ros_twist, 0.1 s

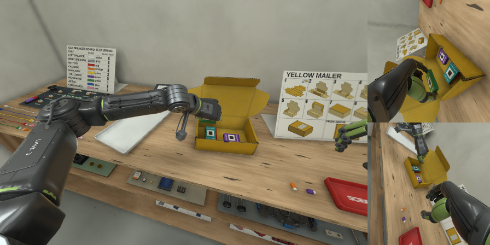R 412 -294 220, 20 3 -98, 64 75 16, 37, tips 16 21 125, 20 72 125, 4 72 125, -12 73 122, -27 75 109. L 579 60 128, 68 12 -72, -16 99 1, 39, tips 15 -11 124, 15 -85 126, 6 -45 62, -10 -42 56, -22 -42 51. Base. Head 16 39. Camera 104 23 482, 75 22 -63, 28 -96 0

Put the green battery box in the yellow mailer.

right_twist: {linear: {x: 0.000, y: 0.000, z: 0.000}, angular: {x: 0.00, y: 0.00, z: 0.00}}
right_gripper: {position: 0.037}
right_thumb: {thumb_x: 0.000, thumb_y: 0.000, thumb_z: 0.000}
right_index: {index_x: 0.000, index_y: 0.000, index_z: 0.000}
right_middle: {middle_x: 0.000, middle_y: 0.000, middle_z: 0.000}
right_ring: {ring_x: 0.000, ring_y: 0.000, ring_z: 0.000}
right_little: {little_x: 0.000, little_y: 0.000, little_z: 0.000}
left_twist: {linear: {x: 0.046, y: -0.199, z: -0.011}, angular: {x: 0.00, y: 0.00, z: 0.00}}
left_gripper: {position: 0.023}
left_thumb: {thumb_x: 0.000, thumb_y: 0.000, thumb_z: 0.000}
left_index: {index_x: 0.000, index_y: 0.000, index_z: 0.000}
left_middle: {middle_x: 0.000, middle_y: 0.000, middle_z: 0.000}
left_ring: {ring_x: 0.000, ring_y: 0.000, ring_z: 0.000}
left_little: {little_x: 0.000, little_y: 0.000, little_z: 0.000}
cmd_vel: {linear: {x: 0.000, y: 0.000}, angular: {z: 0.00}}
head: {pan: 0.00, tilt: 0.00}
